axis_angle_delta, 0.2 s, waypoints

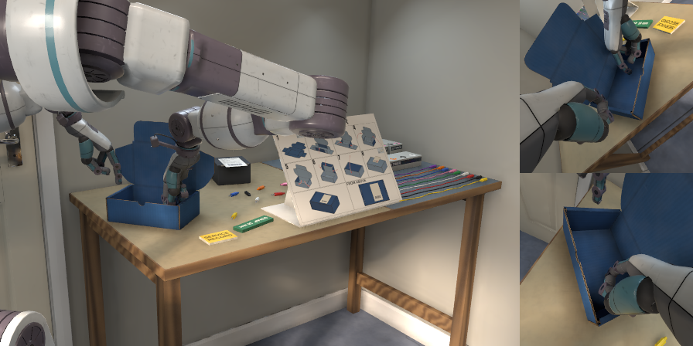R 612 -170 44, -29 -20 -94, 78 52 -35, 0, tips 44 96 117, 40 136 150, 8 50 80. L 636 98 124, 3 23 -97, -62 77 17, 0, tips 44 -95 117, 40 -137 150, 8 -50 80. Base. Camera -805 -580 557, 96 13 -26, 14 -99 1

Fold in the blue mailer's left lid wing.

right position: -0.3 -0.5 -1.2; rotation: -0.46 0.89 0.02 2.7; thumb: 0.0 0.0 0.0; index: 0.3 0.3 -0.1; middle: 0.0 0.0 0.1
left position: 0.6 1.2 -0.4; rotation: -0.51 -0.09 0.86 9.6; thumb: 0.0 0.0 0.0; index: 0.0 0.0 0.0; middle: 0.0 0.0 0.0
base: 0.0 0.0 0.0
